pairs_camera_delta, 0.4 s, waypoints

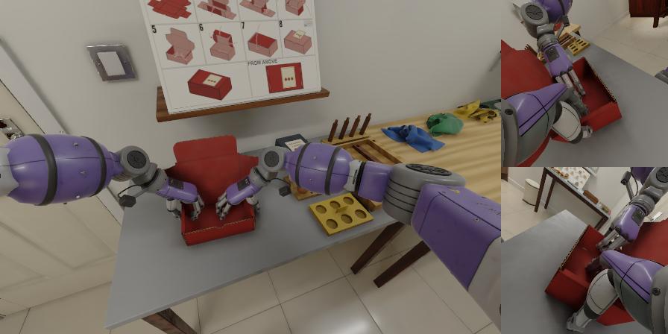R -34 145 610, -4 74 67, -98 12 -18, 96, tips 16 -8 123, 21 106 124, 4 106 125, -13 107 121. L -187 145 564, -8 80 60, -95 12 -29, 14, tips 15 -33 123, 23 -62 124, 6 -64 124, -10 -41 58. Base. Head -15 42. Camera 530, 0 -75 -67

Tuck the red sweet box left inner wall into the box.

R: position x=+5 y=+13 z=+9 rotation rx=-0.3 ry=+2.7 rz=-3.0 grip=-13 thumb thumb_x=+0 thumb_y=+0 thumb_z=+0 index index_x=+0 index_y=+0 index_z=+0 middle middle_x=-1 middle_y=-10 middle_z=+3 ring ring_x=+0 ring_y=+0 ring_z=+0 | L: position x=+0 y=-2 z=+1 rotation rx=+1.5 ry=+3.0 rz=-3.4 grip=-14 thumb thumb_x=+4 thumb_y=-35 thumb_z=-17 index index_x=-2 index_y=+15 index_z=-5 middle middle_x=+0 middle_y=+16 middle_z=-6 ring ring_x=+0 ring_y=-1 ring_z=-2 | base forward=+0 left=+0 turn_left=+0.0
